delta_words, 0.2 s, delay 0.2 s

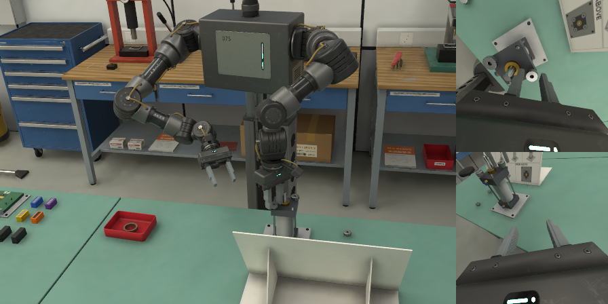R -68 891 1480, 31 50 -81, -93 0 -36, 58. L 87 848 1266, 0 100 0, -80 0 -59, 32. Camera 1018, -3 47 88, 100 6 0

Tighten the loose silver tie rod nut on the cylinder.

R right 0 tipaway 0 L right 0 ccw 7 close 3
